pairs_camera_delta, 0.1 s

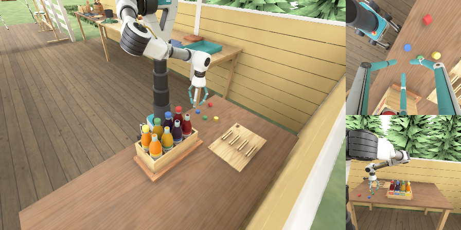R 146 -68 1026, -2 76 65, 67 50 -55, 45, tips 0 -29 200, 25 14 199, -25 14 199. Base. Camera 721, 2 -76 -66

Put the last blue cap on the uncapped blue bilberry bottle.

position x=+25 y=+15 z=+57 rotation rx=+0.0 ry=+0.2 rz=-0.4 grip=-1 index index_x=+0 index_y=+1 index_z=+0 middle middle_x=+0 middle_y=+0 middle_z=+0 | base forward=+0 left=+0 turn_left=+0.0
